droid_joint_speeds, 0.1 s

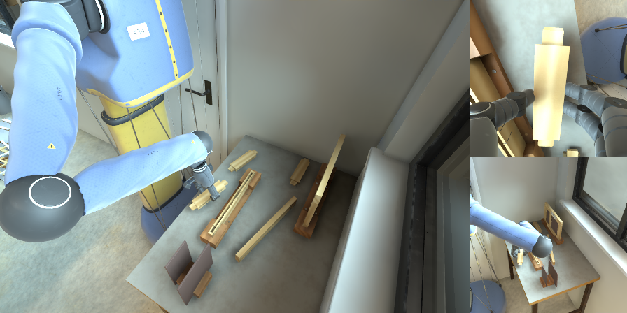R joints 74 36 -117 126 -58 -35 3, 461 -103 56, 6 12 -99, -98 19 -4, 39, tips 0 -31 176, 15 31 177, -15 31 178. Torso joints 924. Base. Camera 922 -527 929, -42 55 -72, 79 62 2

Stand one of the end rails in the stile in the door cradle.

[-0.24, 0.60, 0.19, 0.23, 0.72, -0.27, 0.48, 0.84, 0.000, 0.000, 0.000, 0.000, 0.000, 0.000, 0.000, 0.000, 0.000, -0.004, 0.000, 0.000, 0.01]
